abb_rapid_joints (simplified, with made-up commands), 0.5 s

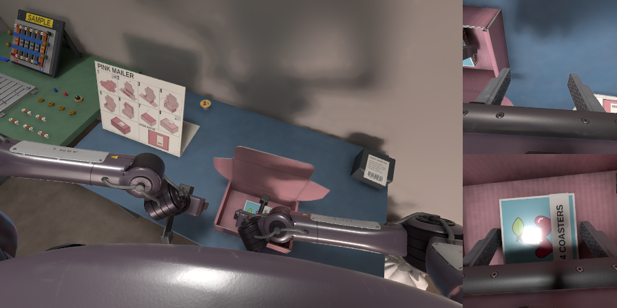R joints 37 30 -97 104 -27 -77 132, 335 -53 807, 46 -9 -88, -20 -98 0, 110. L joints 72 56 -113 132 -50 -49 140, 329 158 917, 34 -7 -94, 18 98 -1, 79. Torso joints 846. Base. Head 7 57. Camera 124 9 1544, 53 7 -84, 12 -99 0
T_ROB_R: MoveAbsJ [36.7,30.4,-96.8,103.9,-27.5,-76.6,132.2], v10, fine, tool0;
T_ROB_R: g_MoveTo 109.7;
T_ROB_L: MoveAbsJ [72.1,56.1,-113.4,131.6,-50.3,-48.9,139.6], v10, fine, tool0;
T_ROB_L: g_MoveTo 78.9;
Set_torso [846.5];
Set_base [0.0,0.0,0.0];
Set_head [7.0,57.3];

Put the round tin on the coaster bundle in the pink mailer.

T_ROB_R: MoveAbsJ [18.5,33.0,-71.6,119.2,-36.7,-90.4,121.3], v300, fine, tool0;
T_ROB_R: g_MoveTo 105.7;
Set_base [0.1,0.0,0.0];
Set_head [7.1,57.3];
